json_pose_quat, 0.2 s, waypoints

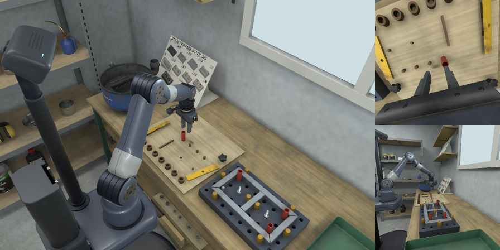R 536 192 118, 0 -1 -100, 0 100 -1, 35. Base. Camera -157 -660 1169, 46 56 -68, 78 -63 1
{"arm": {"position": [0.536, 0.192, 0.118], "rotation": [0.001, 0.002, -1.000, 0.004], "gripper": 0.035}, "base": [0.000, 0.000, 0.000]}

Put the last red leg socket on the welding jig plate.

{"arm": {"position": [0.535, 0.214, 0.101], "rotation": [-0.002, 0.000, -1.000, 0.000]}}
